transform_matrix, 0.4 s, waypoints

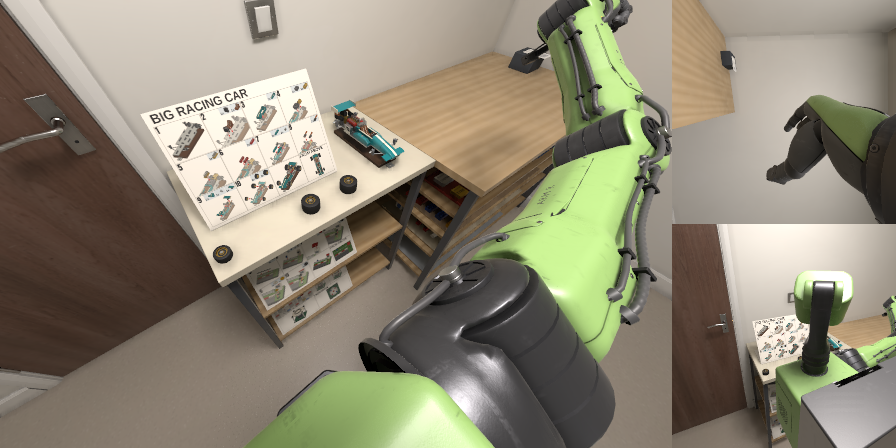R 248 -909 361, -56 -66 -49, 52 -75 41, 45, tips 15 5 125, 15 88 126, 6 43 74, -10 40 66. Base. Head -38 52. Camera 109 -47 543, 48 -38 -79, -61 -79 0
matrix: 0.644 0.518 -0.564 0.248 0.023 -0.749 -0.662 -0.909 -0.765 0.413 -0.495 0.361; gripper: 0.045; thumb: 0.015 0.005 0.125; index: 0.015 0.088 0.126; middle: 0.006 0.043 0.074; ring: -0.010 0.040 0.066
base: 0.000 0.000 0.000
head: -0.662 0.909

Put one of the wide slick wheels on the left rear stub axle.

matrix: 0.428 0.836 -0.344 0.362 0.145 -0.439 -0.887 -0.892 -0.892 0.329 -0.309 0.331; thumb: 0.015 0.006 0.124; middle: 0.006 0.043 0.073; ring: -0.010 0.041 0.065
base: 0.000 0.000 -0.001
